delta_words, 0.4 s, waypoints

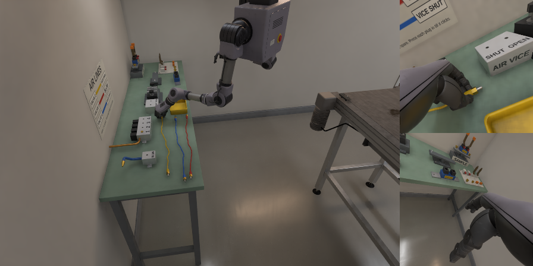R 150 738 1923, 0 100 0, -80 0 61, 96, tips 15 -12 123, 26 105 124, 5 106 125, -11 40 66, -27 38 59. L -293 889 1376, -8 98 18, 98 5 19, 8, tips 15 -34 124, 21 -58 126, 5 -58 124, -11 -40 61, -27 -38 56. Base. Camera 904, -2 60 80, 100 4 0

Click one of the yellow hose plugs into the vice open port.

R right 1t500500500r500500500l500500500 L right 2 up 13 near 1 tipaway 0 close 8t502481493i499512496m500509496r500499496l500499497 B500500500
